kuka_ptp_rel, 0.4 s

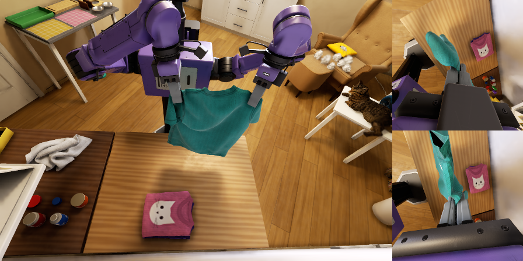R joints 119 12 115 77 -19 -141 -141, 434 25 494, 21 21 -96, 98 -1 21, 7. L joints 157 53 66 93 -3 -133 147, 426 267 493, 21 -12 -97, 81 -53 24, 6. Torso joints 667. Base. Camera 817 48 883, -56 8 -82, -1 100 10

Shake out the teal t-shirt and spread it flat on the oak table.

R: PTP_REL {A1 2.75, A2 -4.16, A3 -0.72, A4 -11.06, A5 1.05, A6 -3.34, A7 -3.81}
R: GRIP(7.0)
L: PTP_REL {A1 -1.39, A2 -5.92, A3 -0.71, A4 -9.72, A5 1.86, A6 -1.90, A7 -3.03}
L: GRIP(5.4)
